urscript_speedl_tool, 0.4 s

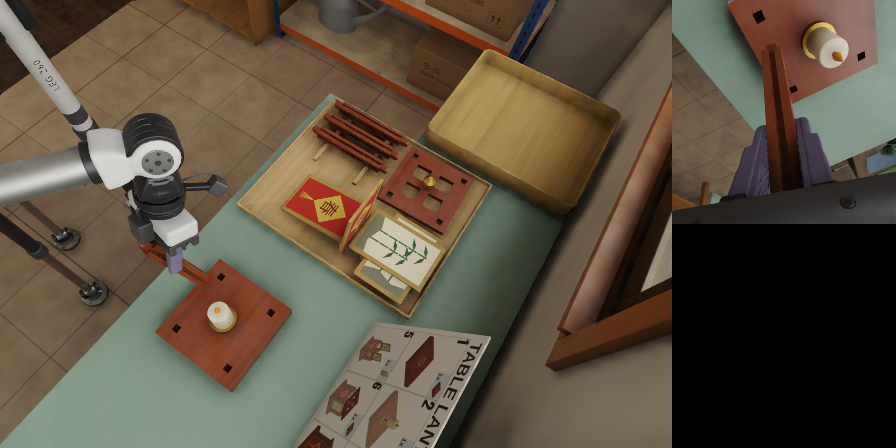R -242 684 274, -13 94 -31, 70 -14 -70, 22. Base. Camera 875, 4 89 45, 100 -4 0

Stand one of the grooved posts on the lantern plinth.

speedl(in_tool([-0.112, 0.067, 0.065, 0.12, -0.36, -0.45]), a=5)
rq_move(255)
set_base([0.000, 0.000, 0.000])
